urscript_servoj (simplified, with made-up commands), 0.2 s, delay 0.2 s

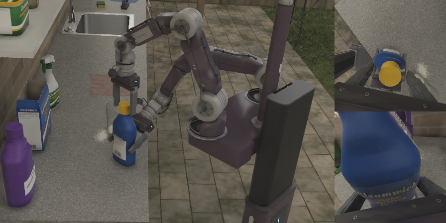R joints -39 71 83 113 49 -154, 381 311 87, -1 88 -47, 100 2 0, 110. L joints 18 16 108 0 56 -110, 381 295 251, 0 0 -100, 100 -3 0, 83. Torso joints 806. Camera -743 1357 1095, 57 -67 -48, -74 -67 6
right: servoj([-0.6892, 1.2414, 1.4573, 1.9789, 0.8485, -2.6848])
right: rq_move(1)
left: servoj([0.3182, 0.2797, 1.8928, -0.0019, 0.9696, -1.9208])
left: rq_move(63)
set_torso([0.806])

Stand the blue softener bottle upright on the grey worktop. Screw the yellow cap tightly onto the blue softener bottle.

right: servoj([-0.6735, 1.2281, 1.4768, 1.9513, 0.8638, -2.6845])
left: servoj([0.3149, 0.2661, 1.8874, -0.0048, 0.9890, -1.9316])
